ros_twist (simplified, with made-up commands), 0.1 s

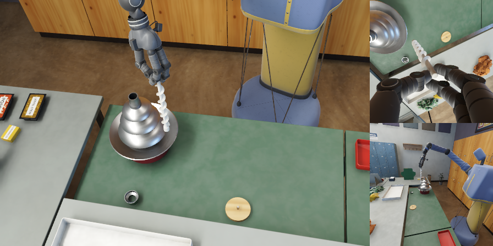R 924 -115 579, 23 28 -93, 9 95 31, 0, tips 0 -10 175, 15 13 179, -15 0 174. Base. Camera 1595 496 1560, -46 -36 -81, -50 86 -10

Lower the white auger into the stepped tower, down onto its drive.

twist: {linear: {x: -0.040, y: -0.209, z: 0.098}, angular: {x: 0.03, y: 0.03, z: -0.11}}
gripper: {position: 0.000}
thumb: {thumb_x: 0.000, thumb_y: 0.000, thumb_z: 0.000}
index: {index_x: 0.000, index_y: 0.000, index_z: 0.000}
middle: {middle_x: 0.000, middle_y: 0.000, middle_z: 0.000}
cmd_vel: {linear: {x: 0.000, y: 0.000}, angular: {z: 0.00}}
